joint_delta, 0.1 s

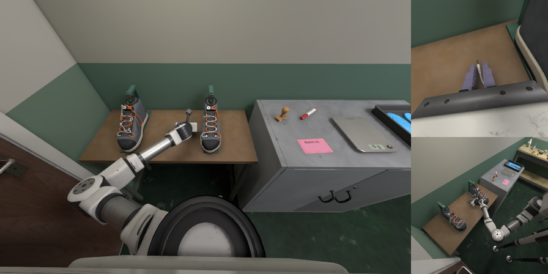R joints -75 74 104 114 158 49 -63, 831 110 15, 82 1 -57, 1 -100 -1, 15. Torso joints 615. Base. Camera 246 1 602, 63 1 -77, 1 -100 0

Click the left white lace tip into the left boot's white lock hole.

R503499500494500498501499 B500500500
